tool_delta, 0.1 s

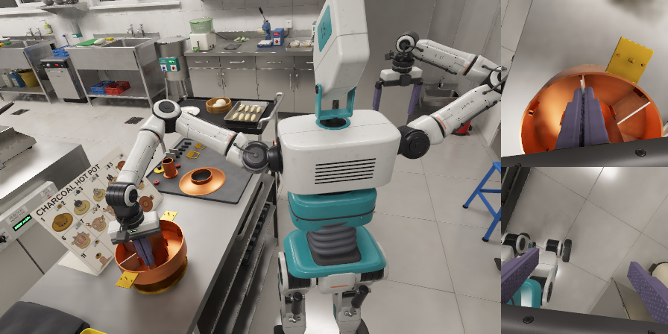R 507 530 1067, 0 100 0, 100 0 6, 128. L -369 723 586, 0 100 0, -96 0 -28, 2. Base. Camera 859, -5 57 82, 100 8 0

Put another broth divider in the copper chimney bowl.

L500500506500500500498 B500500500
